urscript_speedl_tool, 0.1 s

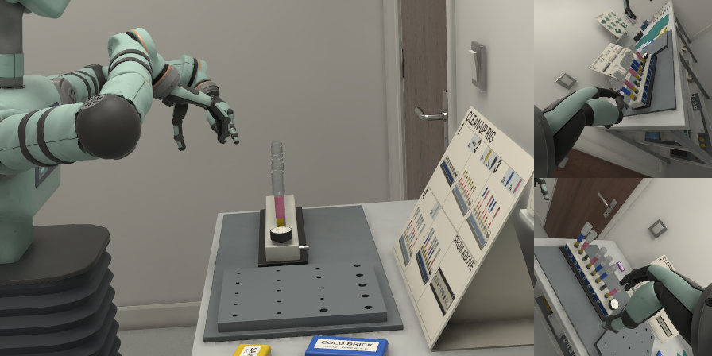R -141 338 1562, 7 100 2, 95 -7 31, 60, tips 12 3 104, 20 76 105, 5 75 105. L -120 431 1946, 17 97 -20, -62 26 74, 0, tips 28 -65 80, 24 -92 102, 5 -34 53. Base. Camera 576, -2 26 97, 100 7 0

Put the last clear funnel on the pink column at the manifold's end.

halt
